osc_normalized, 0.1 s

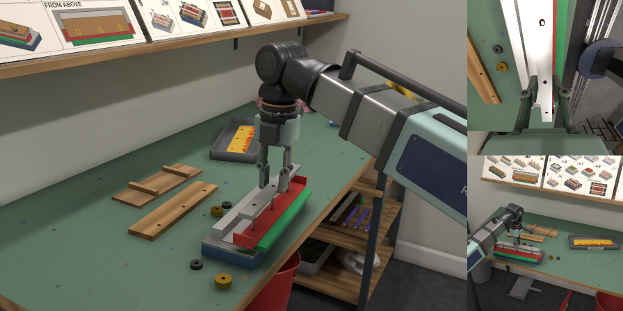R 574 -174 104, 0 0 -100, -100 -8 0, 26. Base. Camera 235 565 469, 47 -81 -36, -86 -51 3

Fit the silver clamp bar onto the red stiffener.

[0.000, 0.000, -0.015, 0.000, 0.000, 0.000, 0.65, 0.000, 0.000, 0.000]
